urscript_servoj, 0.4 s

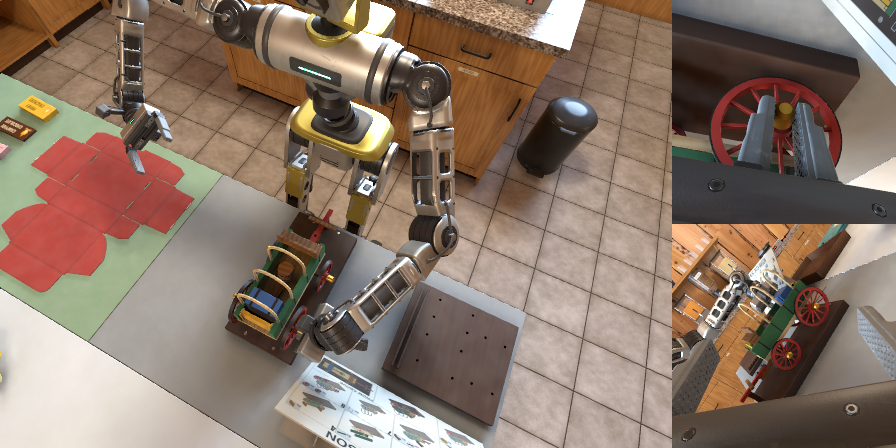R joints 43 98 -96 102 29 66 -114, 328 -347 216, 57 82 -1, 66 -47 -59, 110. L joints 45 28 -39 69 -111 87 110, 523 175 77, -1 -43 -90, 100 -1 0, 16. Torso joints 447. Base. Camera 668 306 953, -44 -19 -88, -44 90 2
servoj([0.7508, 1.7102, -1.6699, 1.7858, 0.5049, 1.1437, -1.9933]) # right
rq_move(0) # right
servoj([0.7795, 0.4896, -0.6741, 1.2071, -1.9444, 1.5158, 1.9248]) # left
rq_move(219) # left
set_torso([0.447])
set_base([0.000, 0.000, 0.0000])

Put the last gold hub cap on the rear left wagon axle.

servoj([0.7510, 1.7107, -1.6696, 1.7869, 0.5048, 1.1426, -1.9933]) # right
servoj([0.7780, 0.4991, -0.6711, 1.2059, -1.9379, 1.5169, 1.9155]) # left
rq_move(193) # left
set_base([0.000, 0.000, -0.0002])
